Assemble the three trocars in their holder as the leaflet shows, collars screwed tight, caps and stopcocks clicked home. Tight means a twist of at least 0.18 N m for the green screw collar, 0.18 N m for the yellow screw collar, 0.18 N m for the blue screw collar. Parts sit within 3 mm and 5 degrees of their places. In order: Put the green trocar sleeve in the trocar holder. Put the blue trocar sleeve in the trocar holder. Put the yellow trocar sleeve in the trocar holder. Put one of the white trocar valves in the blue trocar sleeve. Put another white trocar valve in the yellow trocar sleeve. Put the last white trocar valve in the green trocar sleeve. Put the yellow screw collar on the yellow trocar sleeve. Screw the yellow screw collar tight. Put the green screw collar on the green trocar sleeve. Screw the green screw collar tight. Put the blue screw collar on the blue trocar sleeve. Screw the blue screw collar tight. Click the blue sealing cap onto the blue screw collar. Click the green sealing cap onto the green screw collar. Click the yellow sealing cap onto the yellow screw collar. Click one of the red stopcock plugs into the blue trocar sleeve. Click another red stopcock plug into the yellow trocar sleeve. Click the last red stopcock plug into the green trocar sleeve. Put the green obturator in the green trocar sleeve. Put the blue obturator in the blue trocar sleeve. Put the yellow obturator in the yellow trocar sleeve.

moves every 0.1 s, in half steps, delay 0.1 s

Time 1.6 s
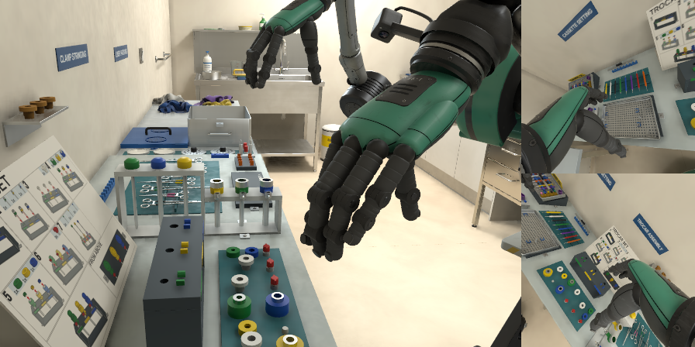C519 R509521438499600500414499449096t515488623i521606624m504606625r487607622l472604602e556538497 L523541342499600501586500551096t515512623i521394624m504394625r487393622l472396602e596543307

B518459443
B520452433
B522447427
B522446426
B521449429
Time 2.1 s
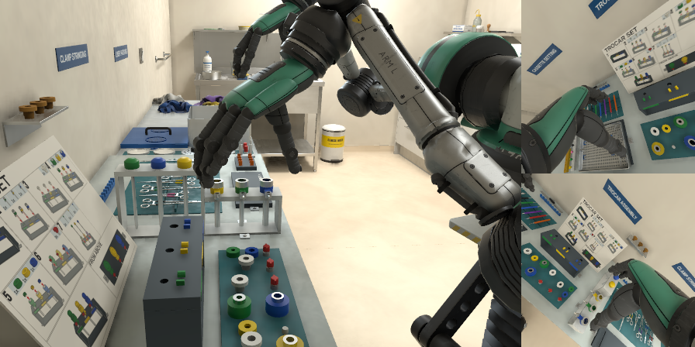C519 R501522480500600500405500469096t515488623i521606624m504606625r487607622l472604602e560538524 L493542383500600501595500531096t515512623i521394624m504394625r487393622l472396602e561543329

B519455436
B516463447
B512473462
B507485478
hold
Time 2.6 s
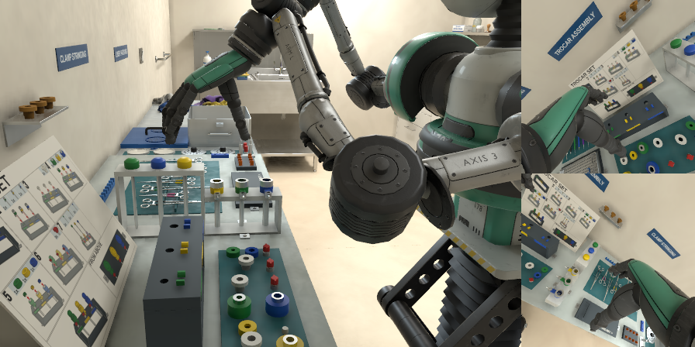C519 R503522517500600499401500487096t515488623i521606624m504606625r487607622l472604602e570538550 L477542424500600500599500512096t515512623i521394624m504394625r487393622l472396602e531543360

hold
hold
hold
hold
hold
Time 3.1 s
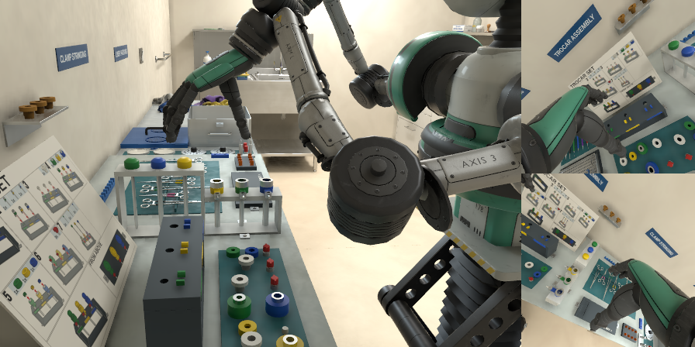C519 R504522516499600500401499488096t515488623i521606624m504606625r487607622l472604602e571538552 L478541423500600501599500512096t515512623i521394624m504394625r487393622l472396602e529543362

hold
hold
hold
L517494474e504494470
L532490451e508482434
